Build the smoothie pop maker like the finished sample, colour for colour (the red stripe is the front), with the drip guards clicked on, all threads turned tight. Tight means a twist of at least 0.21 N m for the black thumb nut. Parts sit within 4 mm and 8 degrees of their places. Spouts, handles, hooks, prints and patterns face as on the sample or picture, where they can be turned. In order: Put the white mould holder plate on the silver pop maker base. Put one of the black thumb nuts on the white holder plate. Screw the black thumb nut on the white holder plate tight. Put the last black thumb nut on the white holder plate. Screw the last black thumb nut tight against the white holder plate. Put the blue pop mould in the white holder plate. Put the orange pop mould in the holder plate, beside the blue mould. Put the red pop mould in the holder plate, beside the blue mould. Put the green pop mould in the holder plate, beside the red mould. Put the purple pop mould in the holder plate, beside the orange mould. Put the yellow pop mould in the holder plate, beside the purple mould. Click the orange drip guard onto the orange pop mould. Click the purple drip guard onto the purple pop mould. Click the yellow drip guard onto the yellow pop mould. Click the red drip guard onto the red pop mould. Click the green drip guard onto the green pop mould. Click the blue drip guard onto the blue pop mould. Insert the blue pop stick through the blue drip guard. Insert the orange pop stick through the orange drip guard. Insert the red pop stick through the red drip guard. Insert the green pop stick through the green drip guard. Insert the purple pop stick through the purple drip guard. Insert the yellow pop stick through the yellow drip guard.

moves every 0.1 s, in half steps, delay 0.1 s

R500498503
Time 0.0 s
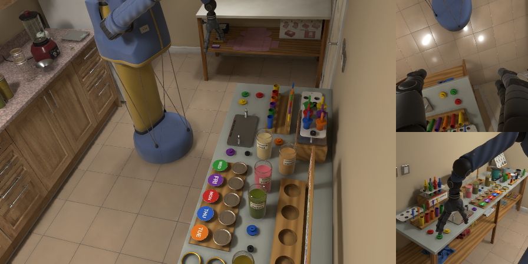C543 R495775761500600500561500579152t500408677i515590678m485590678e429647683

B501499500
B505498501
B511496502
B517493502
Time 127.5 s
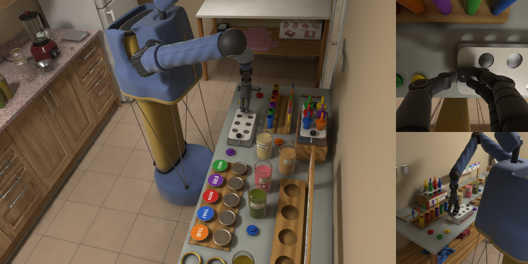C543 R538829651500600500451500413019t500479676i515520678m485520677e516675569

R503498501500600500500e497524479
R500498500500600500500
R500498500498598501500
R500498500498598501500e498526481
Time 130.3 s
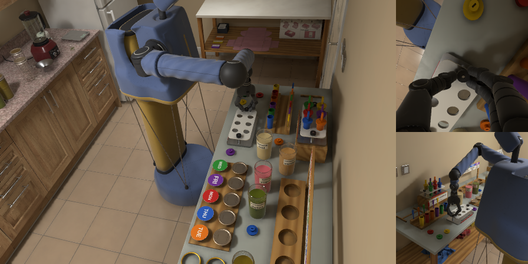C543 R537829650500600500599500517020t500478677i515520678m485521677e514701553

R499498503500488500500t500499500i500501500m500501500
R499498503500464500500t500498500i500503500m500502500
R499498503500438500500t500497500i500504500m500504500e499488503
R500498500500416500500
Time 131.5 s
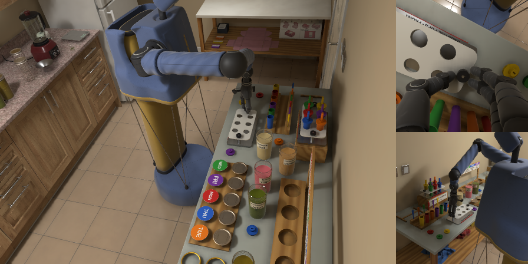C543 R538829650500600500474500596029t500474677i515526679m485525678e515691558

R501498502500430500500m500501500
R501498502500456500500
hold
R499498503
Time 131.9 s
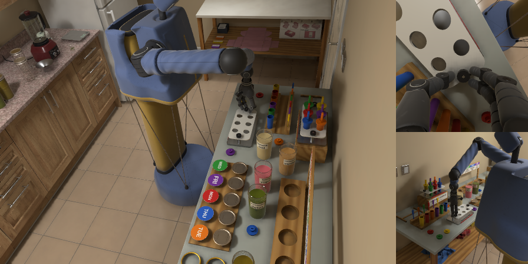C543 R538829649500600500442500582030t500474677i515526678m485525678e515688559

hold
Rt500503500i500498500m500498500
Rt500511500i500489500m500490500
R499498503500504500500t500512500i500488500m500489500
R499498503500534500500t500502500i500490500m500490500
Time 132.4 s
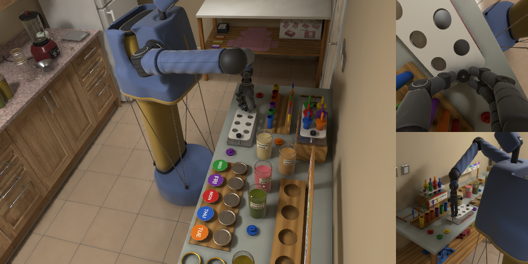C543 R538829649500600500443500582020t500479678i515521679m485521679e515688559

R499500503500570500500t500504497i500499498m500499498e498516490
R498500501500564500500t500509495i500496497m500497497
R498500501t500514494i500495496m500495496
R499498503498506501500t500511496m500494498
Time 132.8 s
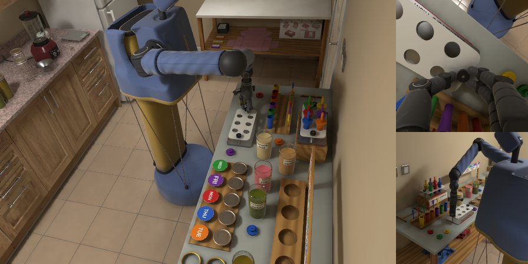C543 R538829649500600501476499597019t500479676i515521678m485521678e515690558

Rt500511497i500493498m500493498
Rt500513495i500490497m500491497
R499500503t500524490i500482494m500483494
R499502503500504500500t500534482i500474489m500474489
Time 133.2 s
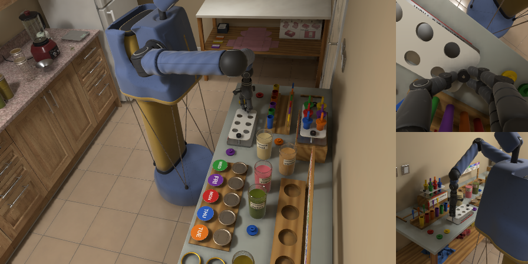C543 R538829649499600500476500597018t500480676i515520678m485520677e515690558

R499502503500514500500t500534482m500474489
R497502503500526500500i500473489m500474489
R497502503500532500500i500473488
R499502503500534500500
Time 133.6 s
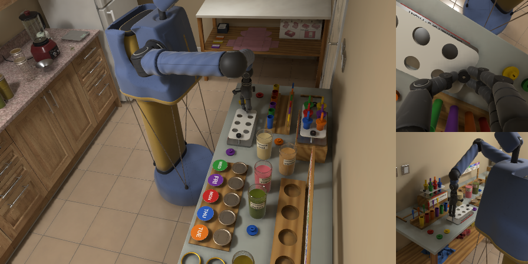C543 R538829649500600500492500600016t500481676i515519677m485520677e515692557

R499502503500534500500
R499502503500534500500
R499502503500534500500e500508500
R497502503498534501500
